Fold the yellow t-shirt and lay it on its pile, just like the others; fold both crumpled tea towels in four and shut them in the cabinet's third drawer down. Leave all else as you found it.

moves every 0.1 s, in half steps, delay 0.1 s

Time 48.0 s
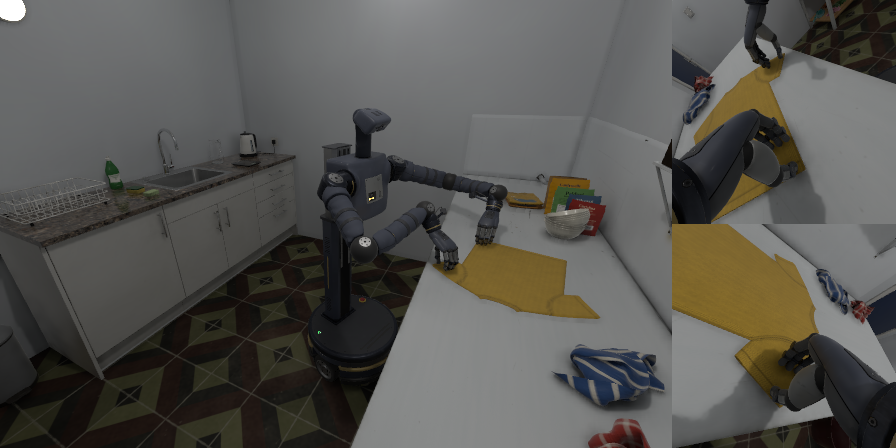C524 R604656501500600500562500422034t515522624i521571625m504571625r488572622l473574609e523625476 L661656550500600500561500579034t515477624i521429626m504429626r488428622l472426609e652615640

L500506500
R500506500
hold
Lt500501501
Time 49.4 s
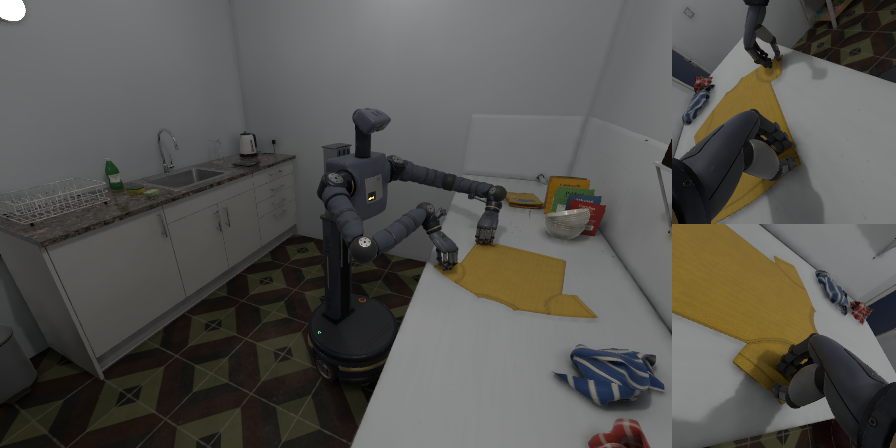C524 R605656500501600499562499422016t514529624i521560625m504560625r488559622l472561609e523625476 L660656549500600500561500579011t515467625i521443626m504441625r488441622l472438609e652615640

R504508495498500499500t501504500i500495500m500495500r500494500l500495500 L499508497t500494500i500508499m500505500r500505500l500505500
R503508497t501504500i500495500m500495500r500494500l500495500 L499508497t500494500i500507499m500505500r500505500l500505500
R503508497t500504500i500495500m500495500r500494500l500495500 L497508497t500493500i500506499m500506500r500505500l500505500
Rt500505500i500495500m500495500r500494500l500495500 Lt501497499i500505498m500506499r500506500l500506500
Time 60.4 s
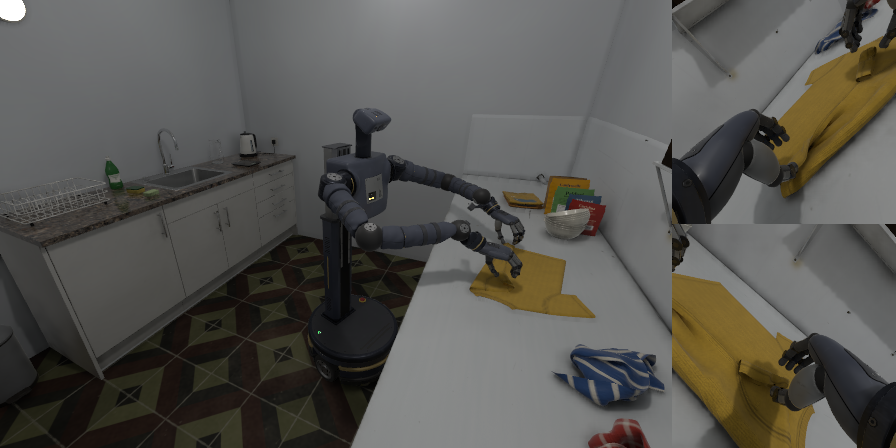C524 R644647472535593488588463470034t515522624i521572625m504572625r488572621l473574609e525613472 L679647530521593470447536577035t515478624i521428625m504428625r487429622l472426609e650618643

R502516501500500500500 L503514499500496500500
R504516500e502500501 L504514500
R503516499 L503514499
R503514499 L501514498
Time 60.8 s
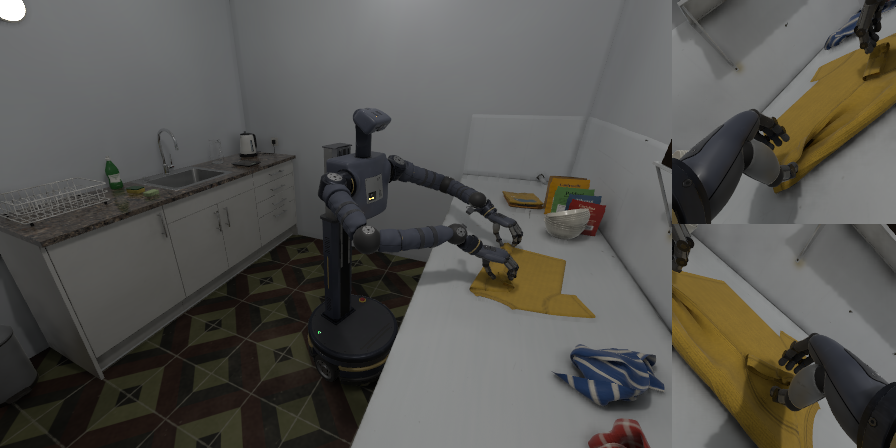C524 R644651472535593488588463470034t515522624i521572625m504572625r488572621l473574609e525613473 L679650530522593470445537575035t515478624i521428625m504428625r487429622l472426609e650620643

R510510498 L507510494
R520504494 L516504490
R528502491 L522502486
R531500490 L524502485
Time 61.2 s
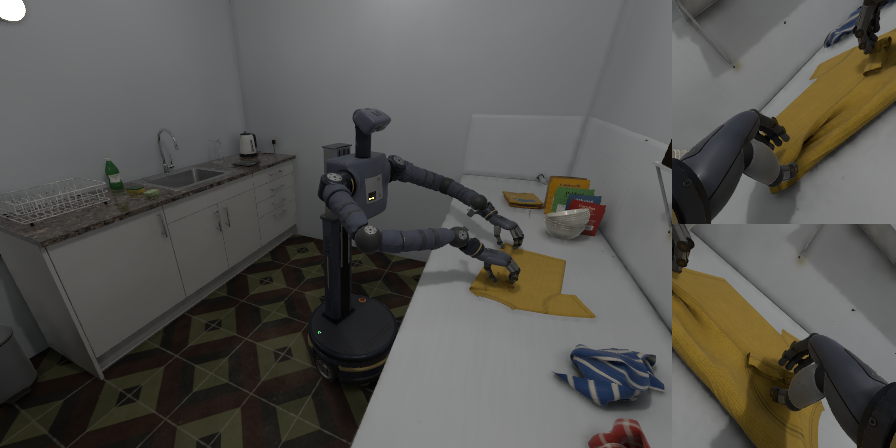C524 R647652471535593488588463470034t515522624i521572625m504572625r488572621l473574609e529614474 L682652528522593470445537575035t515478624i521428625m504428625r487429622l472426609e650621641

R530498492 L524502485
R528498491 L523500484
R531500490 L525500483e505492480
R534500487 L529500480
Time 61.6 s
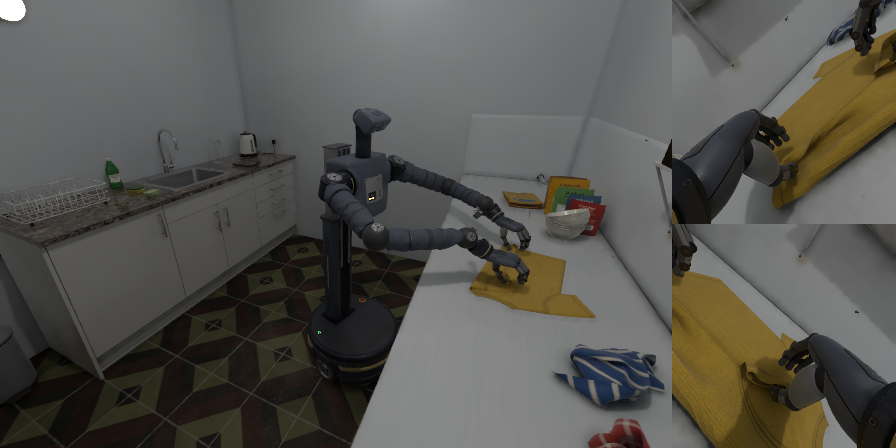C524 R653652469535593488588463470034t515522624i521572625m504572625r488572621l473574609e535613477 L687653525522593470445537575035t515478624i521428625m504428625r487429622l472426609e651620636

R537500486 L530498478
R537500486 L530500478
R539498487 L530500478
R537498486 L530498478
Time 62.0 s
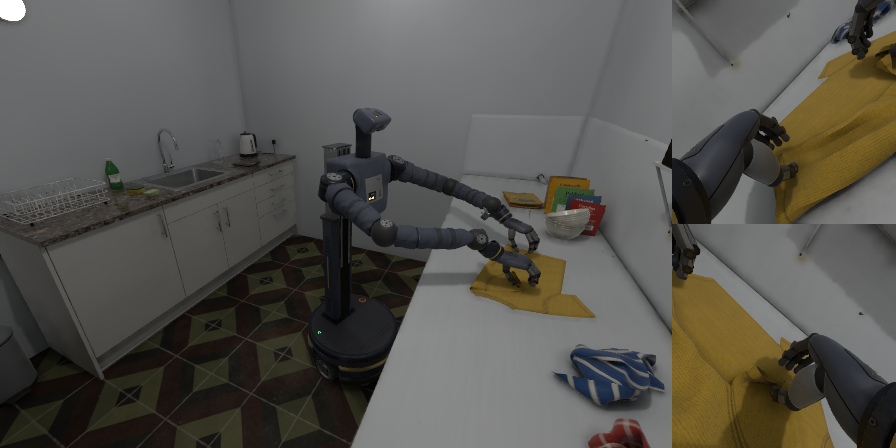C524 R661652466535593489588463470034t515522624i521572625m504572625r488572621l473574609e544611482 L693653520522593470445537575035t515478624i521428625m504428625r487429622l472426609e651619630

R537498486 L530498478
R538498484 L530498478
R533492486 L527492479
R525478489 L523480484
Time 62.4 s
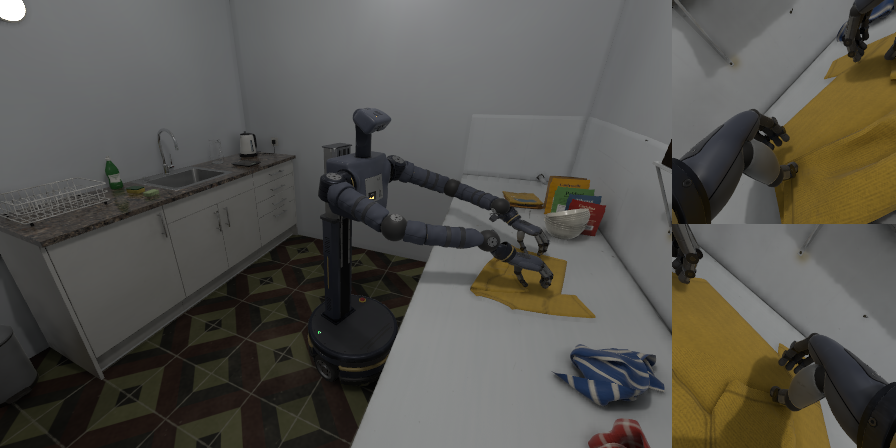C524 R669652463535593489588463470034t515522624i521572625m504572625r488572621l473574609e552609488 L699652516522593470445537575035t515478624i521428625m504428625r487429622l472426609e651619625

R516468490 L519468487
R513464491 L516464485
R510474493 L512474488
R505488498 L506488496
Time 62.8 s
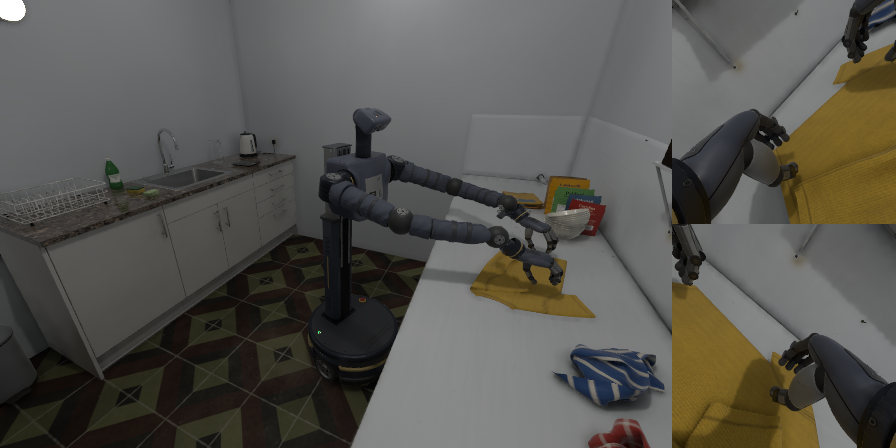C524 R673646461535593489588463470034t515522624i521572625m504572625r488572621l473574609e558605494 L704646512522593470445537575035t515478624i521428625m504428625r487429622l472426609e652615619

hold
hold
hold
R496500498 L498500499
R495500498 L495500498 B502500502
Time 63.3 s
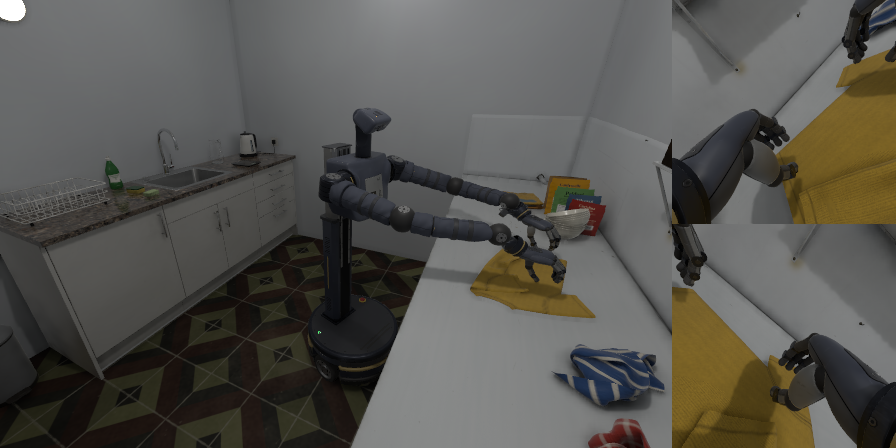C524 R674645461535593488588463470034t515522624i521572625m504572625r488572621l473574609e558605494 L704645512522593470445537575035t515478624i521428625m504428625r487429622l472426609e652615619

R490500498 L490500498500502500500 B504500505
R487500501500502500500 L488500497 B506500509
R480502500e473494468 L486502498500502500500 B507500511
R474500499500502500500e465498465 L480500495 B509500513
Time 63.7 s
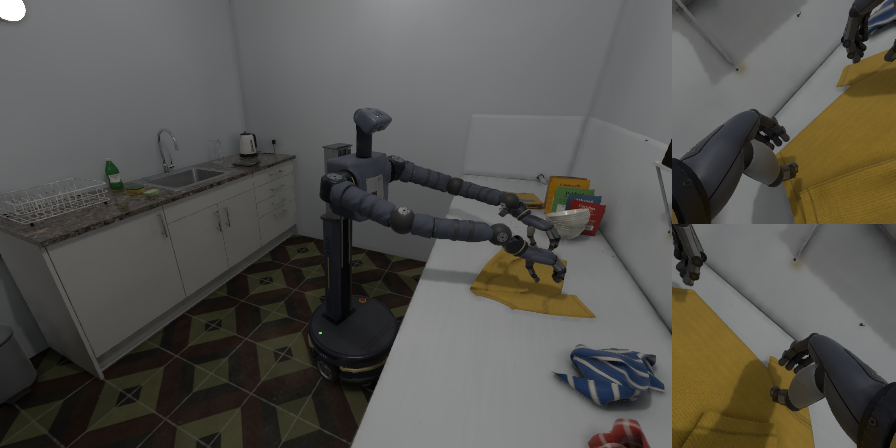C524 R675645462535593489588463471034t515522624i521572625m504572625r488572621l473574609e558605489 L705645513523593470444537574035t515478624i521428625m504428625r487429622l472426609e653615621

R466498493500504500500e459502460 L473500492500504500500e500498500 B510500515
R458502490500506500500 L467500485500506500500e500498500 B512500517
R453502488500506500500 L464500482500506500500e499502497 B513500519
R447500485502506501500 L460500477500506500500e499504493 B514500521
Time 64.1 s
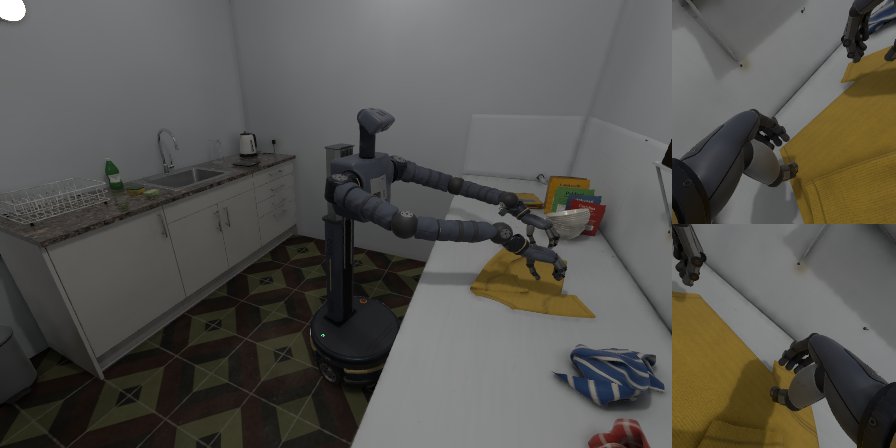C524 R676645464536593489588462472034t515522624i521572625m504572625r488572621l473574609e558605481 L706645516523593471443537573035t515478624i521428625m504428625r487429622l472426609e655615623

R444500483502506501500 L457500474500508500500 B515500522
R441500480500506500500 L453500472500508500500 B516500522
R438502477500508500500 L450500469499508502500 B516500523
R436500476500508500500 L451500467499508502500 B516500524
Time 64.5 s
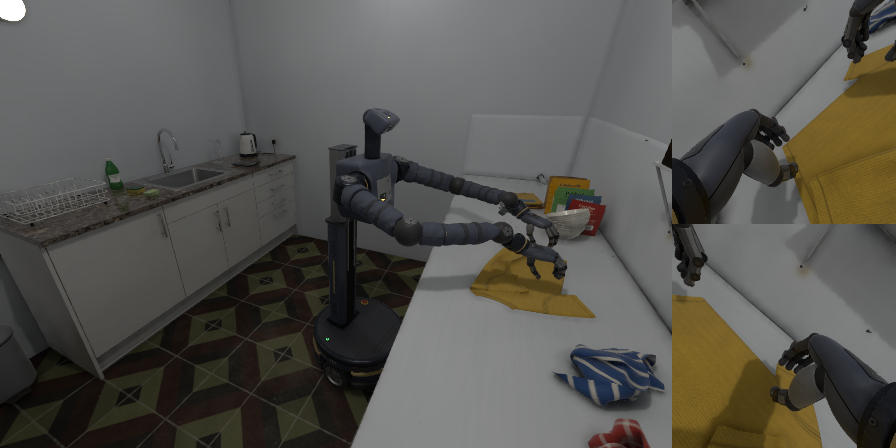C524 R678645465536593489589462474034t515522624i521572625m504572625r488572621l473574609e559607467 L707645517524593471442537573035t515478624i521428625m504428625r487429622l472426609e658617626

R436498478500508500500 L451500467500508500500 B516500524
R435500475499508502500e442498467 L450500464500510500500 B516500523
R435500473501510503500e443496470 L453500463500510500500 B516500522
R438500472502510501500e444498473 L453498463500508500500 B515500521
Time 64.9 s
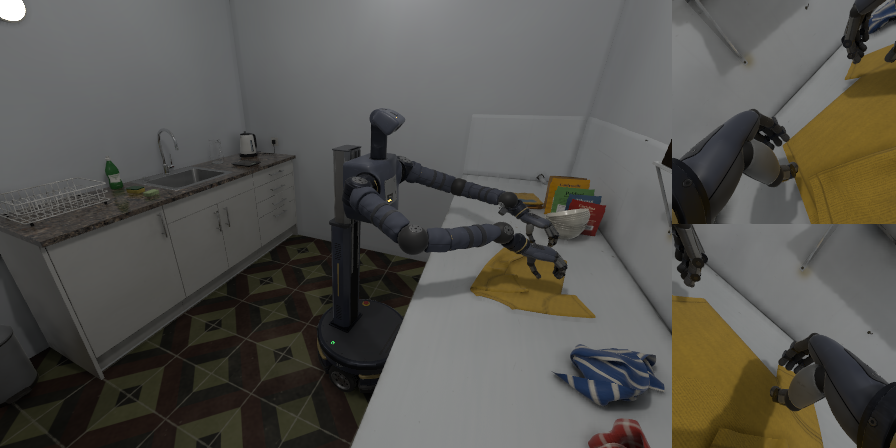C524 R678645466536593489589462474034t515522624i521572625m504572625r488572621l473574609e560608460 L707645518523593471442537572035t515478624i521428625m504428625r487429622l472426609e660618627

R440500473500508500500 L455500464500508500500 B514500520
R442500474500506500500 L458500468500508500500 B513500519
R447500476500506500500 L459498469500508500500 B512500517
R453500477500508500500 L466500469500508500500e501496483 B510500514
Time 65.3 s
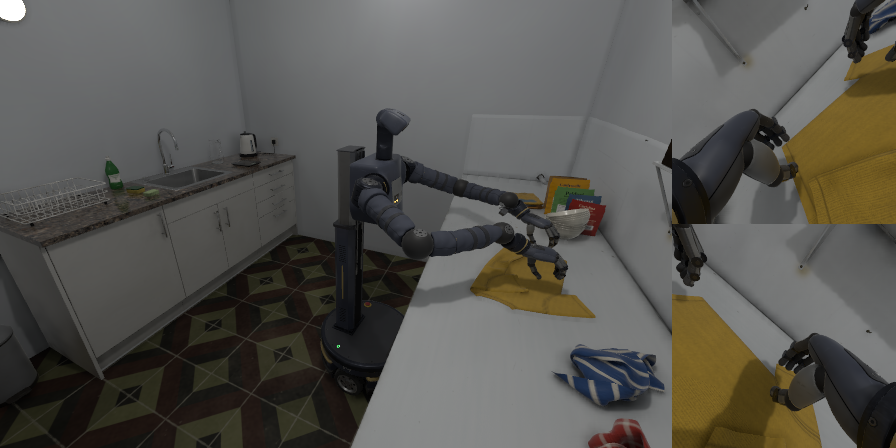C524 R678645465536593490589462474034t515522624i521572625m504572625r488572621l473574609e561608451 L707645517523593471442537573035t515478624i521428625m504428625r487429622l472426609e663620626

R458500477500508500500 L470500469500508500500 B508500512
R463500479502506501500 L475498473500506500500 B507500509
R470498484499504502500 L477500479500504500500 B505500507
R478498486499504502500 L484500482500504500500 B503500504
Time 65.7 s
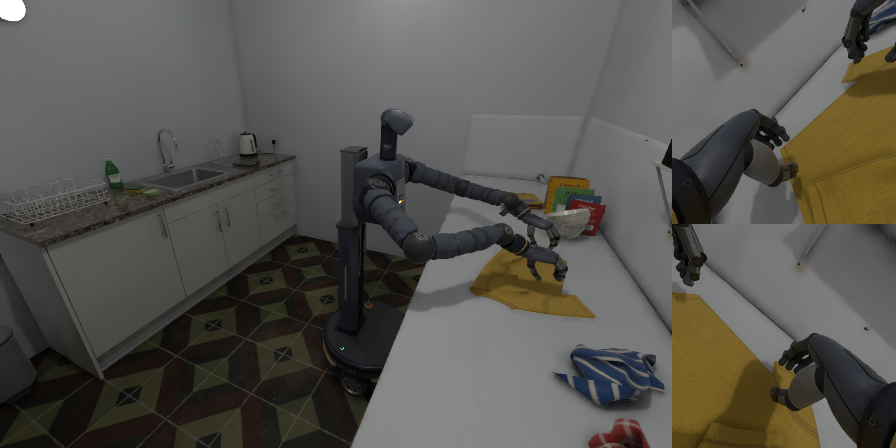C524 R676645463536593489588462472034t515522624i521572625m504572625r488572621l473574609e561608447 L706645514523593470443537573035t515478624i521428625m504428625r487429622l472426609e665619625

R483500488 L491500485
R489500491500502500500 L493498486500502500500
R491500491 L494498489500502500500
hold
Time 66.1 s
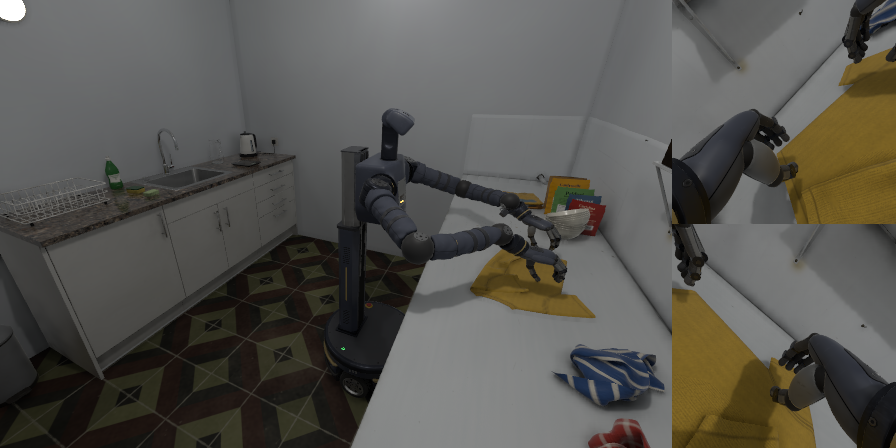C524 R674645461535593488588463471034t515522624i521572625m504572625r488572621l473574609e559608446 L705645512522593470444537574035t515478624i521428625m504428625r487429622l472426609e665619623

R499500497 L501500498
R502500501 L500500500
L499500502
hold
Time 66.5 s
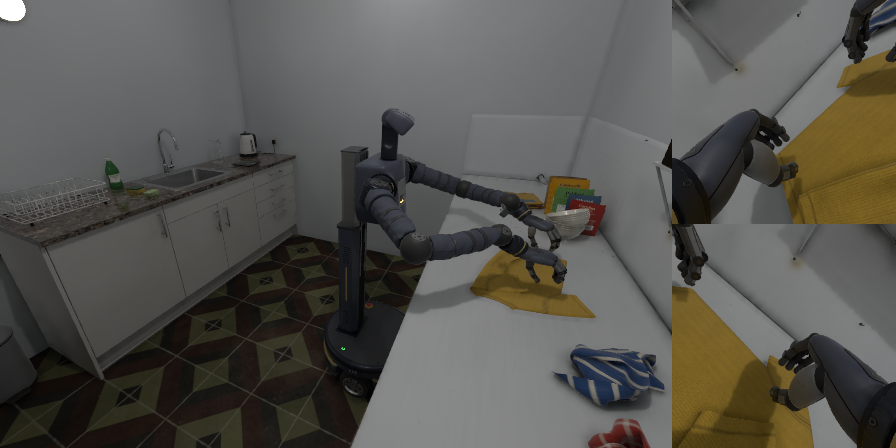C524 R674645460535593488588463471034t515522624i521572625m504572625r488572621l473574609e559608446 L705645511522593470445537575035t515478624i521428625m504428625r487429622l472426609e665620622

hold
R499498502
R502500496t500504500i500497500m500496500r500497500l500495500 L503500499502498501500t500496500i500503500m500503500r500504499l500505500
R514504478502496510500t500505500i500496500r500496500 L514504498507492508500t500495500i500504500m500504500
R529508460504494520500i500496500m500496500r500496500 L526506492514486513500m500504500
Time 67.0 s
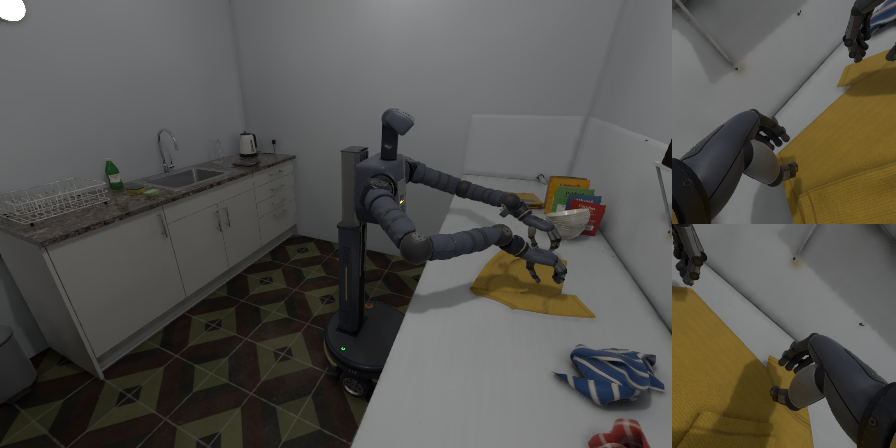C524 R675646458533594489589465472029t515525624i521569625m504569625r488570621l473570609e560607447 L706646511521594473442534574030t515475624i521431625m504430625r487432621l472430609e665619621

R537508451507492523500t500503499i500499500m500499500r500497500 L534508489515482516500t500499499i500499500m500499500
R536510450507492523500t501515496i500493498m500496499 L533510491517482516500t500490498i500504500m500502500
R534508449505492522500t500504499i500498500m500499500 L534508493517482516500t499499500i500502500
R535508452505492522500t501512497i500493499m500497499 L532506492517482516500t500491498i500505499
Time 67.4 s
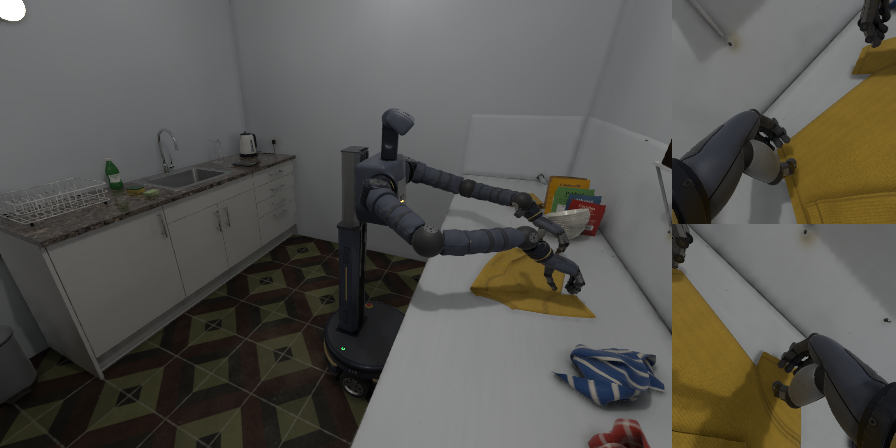C524 R682648448517599495595483476014t516535622i521564624m504565624r488567621l473569609e570602450 L713648510512598487429518569021t515469623i521434625m504433625r487433621l472431609e665614609

R536508450505492522500t499492502i500502501m500501501 L532508492517482516500t500504501i500500501
R534510454504494520500 L532510492516482514500i500499501
R524514467503496512500i500504501 L522512495511488509500
R513514482t500496501 L512512497
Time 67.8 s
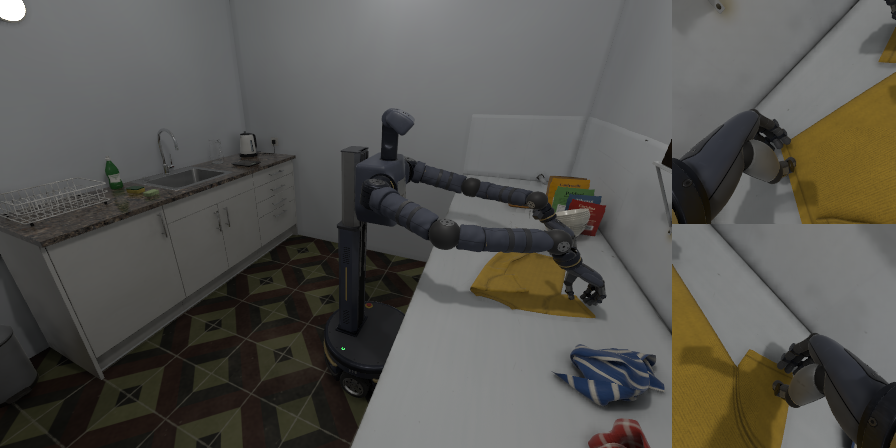C524 R689650439503600500598497480022t515529624i521565625m504566625r488567621l473569609e585601458 L719650508502600498421502561023t515472624i521434626m504433625r487433621l472431609e663609597

R506514487497500501500 L507514499
R505514489 L504514500
R503510493 L503510499
hold
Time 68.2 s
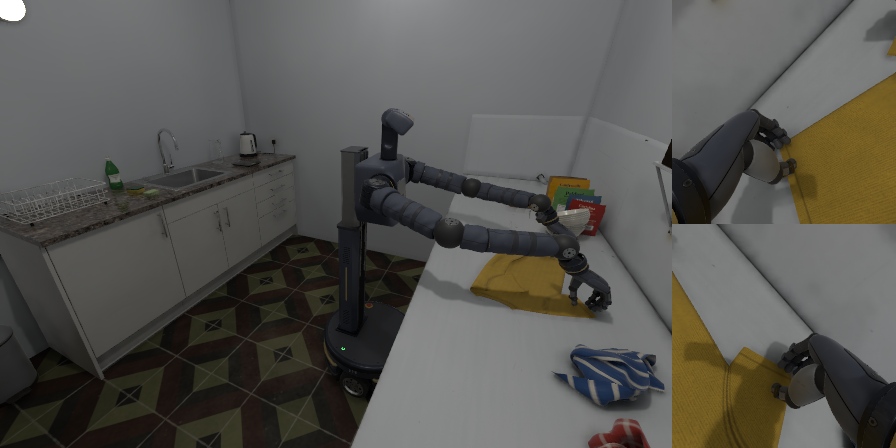C524 R690653437502600499598498480024t515527624i521566625m504566625r488567621l473569609e588603460 L720653508502600499421502561024t515472624i521434626m504433625r487433621l472431609e662610595

R500500500 L500500500
hold
R500500500
R502504501 L503504499
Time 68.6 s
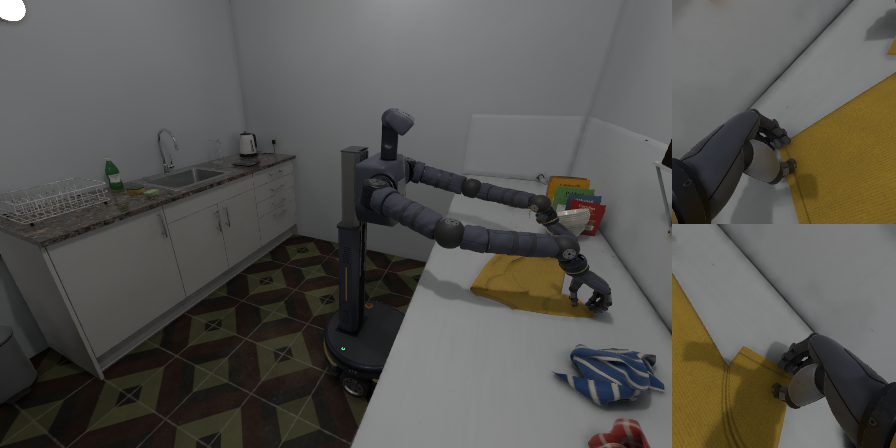C524 R690653437502600499598497480024t515527624i521566625m504566625r488567621l473569609e588603460 L720653508502600499421502561024t515472624i521434626m504433625r487433621l472431609e662610595

R502508501 L503508499
R500510500 L501512498
R498510499 L501510498
R498510499 L501510498
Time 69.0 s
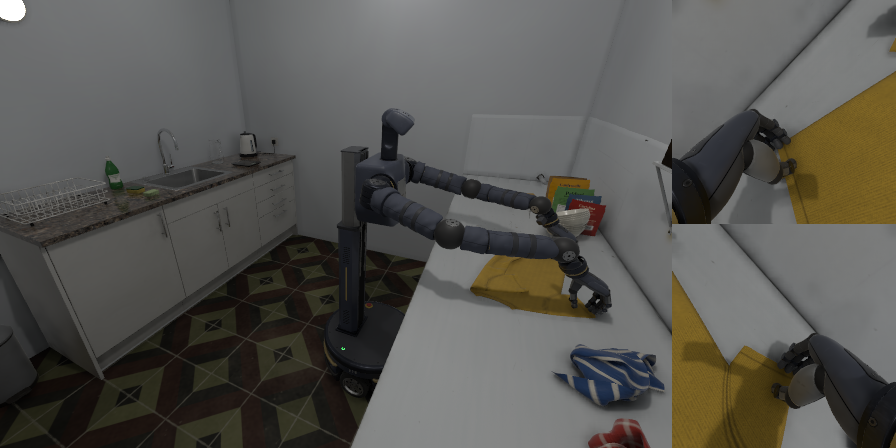C524 R690655437502600499598497480024t515527624i521566625m504566625r488567621l473569609e588604461 L720655508502600499421502561024t515472624i521434626m504433625r487433621l472431609e661610594

R500510500 L501510498
R500506500
hold
L503504499
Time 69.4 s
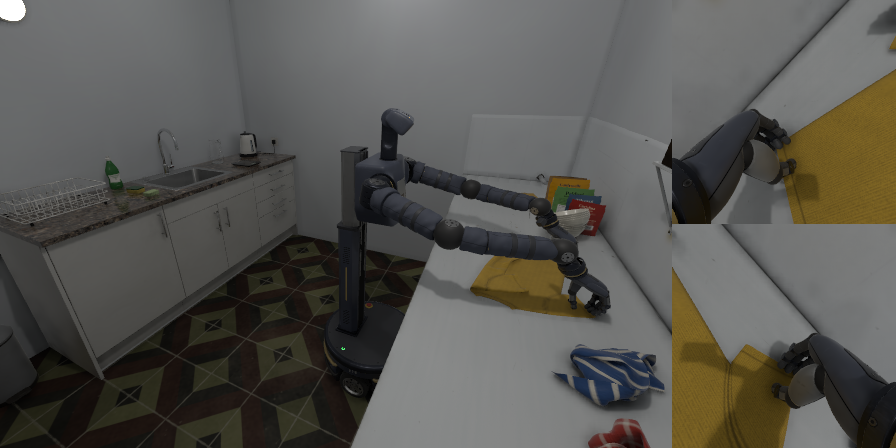C524 R690656437503600499598497480024t515528624i521566625m504566625r488567621l473569609e588604461 L720656508502600498421503561024t515472624i521434626m504433625r487433621l472431609e661611594

hold
Lt500501500i500500499
Rt500504500i500496500m500496500r500497500l500496500 Lt500497500i500506499m500503500r500503500l500504500
R498506499t500505500i500495500m500495500r500496500l500495500 L499504502t500496501i500506500m500504501r500504500l500505500
R496506500i500495500m500495500 L498504504t500496500i500504500r500504500l500505500
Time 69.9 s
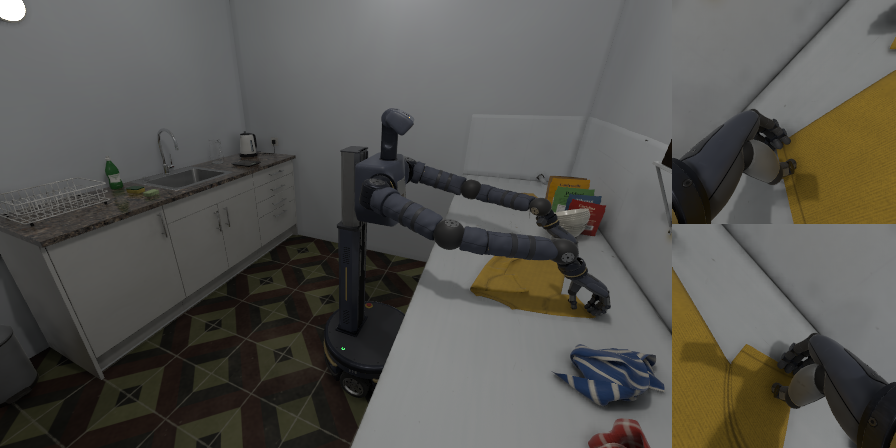C524 R690656437503600499598497480021t515529624i521564625m504564625r488565621l472567609e588604461 L720656507502600499421502561021t515472624i521436625m504435625r487434621l472433609e661611594

R496506500t500504500i500495500m500495500r500496500l500496500 L498506504t500495500i500504500m500505500r500504500l500505500
R496506500t500504500i500495500m500495500r500496500l500496500 L498506504t500494500i500505500m500506500r500504500l500505500
R496506500i500495500m500495500r500496500l500496500 L498506504r500504500l500505500
R496506500t500504500i500494500m500495500r500496500l500496500 L498506504t500495500i500505500m500505500r500504500l500505500
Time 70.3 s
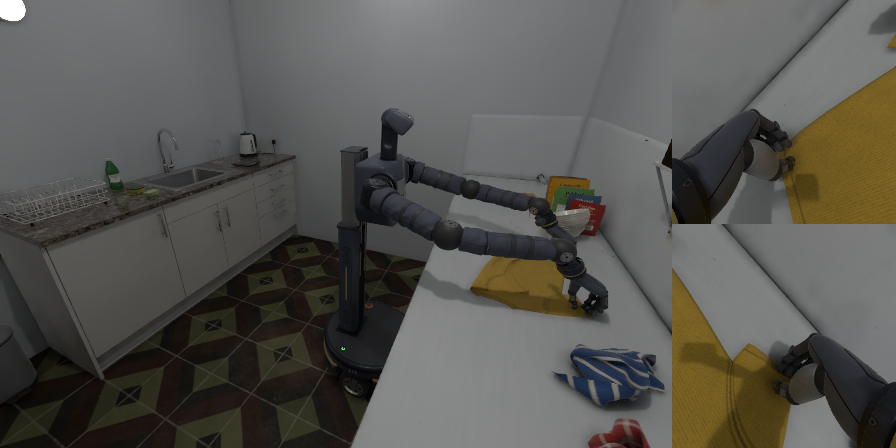C524 R689656437503600499598497480009t515534624i521558626m504558626r488560621l472562609e586604459 L719656508502600498421503561010t515466625i521442626m504441626r487439621l472439609e662611595

R496506500t500504500i500494500m500495500r500496500l500496500 L498506504t500494500i500506500m500506500r500504500l500505500
R496508500t500504500i500494500m500495500r500496500l500496500 L498506504t500494500i500506500m500506500r500504500l501505500
R496508500t500505500i500493499m500494500r500496500l500496500 Lt500494500i500506500m500506500r500504500l501505500
Rt500505500i500493498m500494500r500496500l500496500 L501508503t501492499i500507498m500506499r500504500l500505500
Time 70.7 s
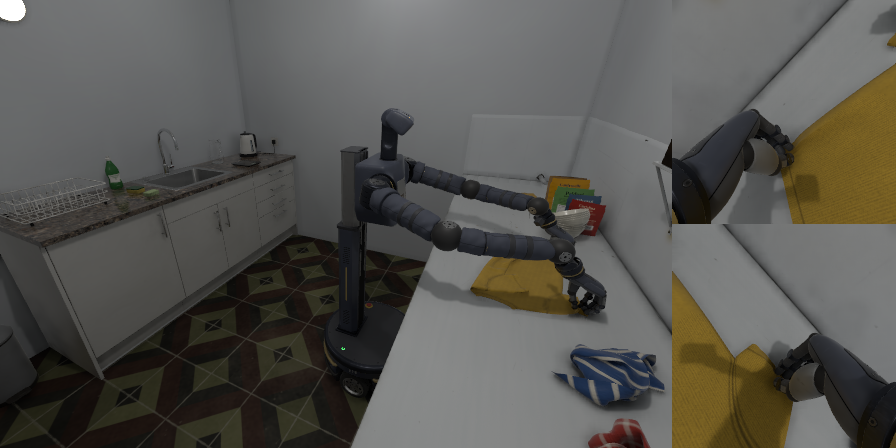C524 R688656437503600499598497480001t515537624i521553626m504553626r488556621l472557609e585604459 L719656509502600498421503561001t514462625i521446626m504446626r487443621l472445609e662612596

Rt500506499m500494499r500496500l500496500 Lt501492499m500507499r500504500l500505500
Rt501510497i499493498m500497498r500493500l500494500 Lt501487496i499507498m500505498r500507500
Rt503525490i498485494m500493496 Lt503471488i498513494m501509495
Rt505538480i497478489m501489493 Lt506458478i497518490m502512493
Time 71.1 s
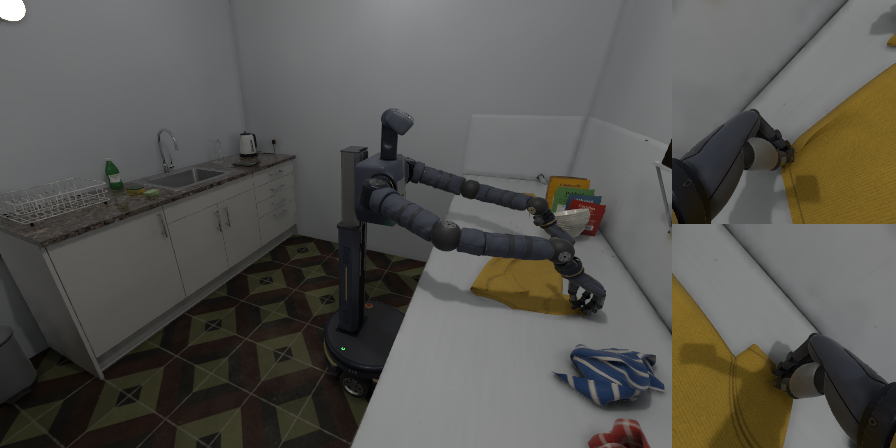C524 R688656437503600499598497480000t514538625i521551626m504550626r488549622l472551609e585604458 L719656509502600498421503561000t514461626i521453625m503449627r487450622l472451609e662612596

Rt507542476i498475487m501488493 Lt506456475i497521488m502514492
Rt507542476 Li496520489
Ri497476488
Lt507458476
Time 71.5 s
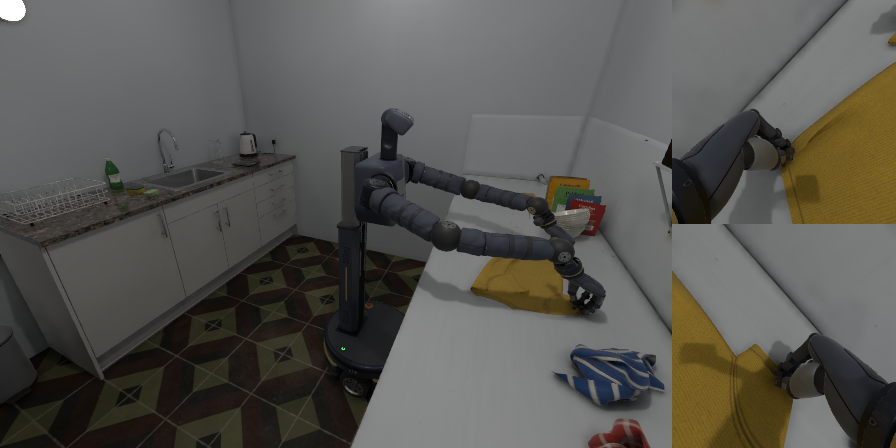C524 R687656437503600499598497480000t514540624i521549625m506550626r488547621l472549609e585604458 L719656509502600498421503561000t513457625i521453624m503449626r487453621l472451609e662612596

hold
Rm500487493
R500500500500502500500 L501504503500500500500
R494480504499508497500 L500496504497500497500
